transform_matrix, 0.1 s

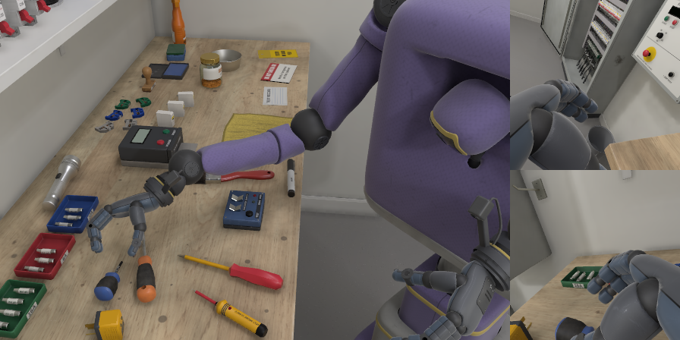R 633 -373 970, 61 57 -56, 72 -68 10, 48, tips 16 8 105, 26 72 106, 7 72 106. L 413 73 1070, 49 -71 -51, -74 -64 20, 83, tips 17 11 104, 26 -92 107, 7 -92 107. Camera 804 256 1574, -50 -64 -58, -78 62 0
right matrix: 0.324 0.725 0.608 0.633 0.464 -0.682 0.566 -0.373 0.825 0.099 -0.557 0.970; gripper: 0.048; thumb: 0.016 0.008 0.105; index: 0.026 0.072 0.106; middle: 0.007 0.072 0.106
left matrix: 0.466 -0.739 0.487 0.413 -0.278 -0.645 -0.712 0.073 0.840 0.196 -0.506 1.070; gripper: 0.083; thumb: 0.017 0.011 0.104; index: 0.026 -0.092 0.107; middle: 0.007 -0.092 0.107

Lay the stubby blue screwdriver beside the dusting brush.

right matrix: 0.335 0.700 0.631 0.638 0.456 -0.706 0.541 -0.381 0.824 0.106 -0.556 0.969; thumb: 0.016 0.009 0.105
left matrix: 0.465 -0.739 0.488 0.413 -0.278 -0.644 -0.712 0.073 0.841 0.196 -0.505 1.070
